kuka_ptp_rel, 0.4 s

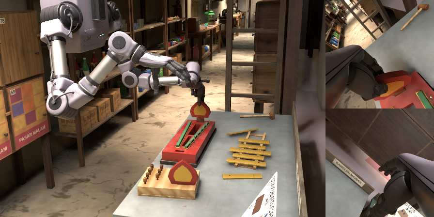R joints 11 27 132 23 -80 11, 522 -326 439, 36 1 -93, 92 14 35, 96, tips 15 -12 123, 26 105 124, 5 106 125, -16 106 122, -40 102 103. L joints 12 7 83 -29 -92 84, 464 424 168, 0 -2 -100, -5 -100 2, 11, tips 15 -32 124, 21 -58 125, 5 -57 125, -12 -43 56, -28 -41 51. Torso joints 638. Base. Camera 863 -1512 728, -29 91 -29, 96 29 -3

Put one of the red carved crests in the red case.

L: PTP_REL {A1 -0.12, A2 -0.16, A3 -1.59, A4 -0.14, A5 1.48, A6 0.86}
L: GRIP(0.0)
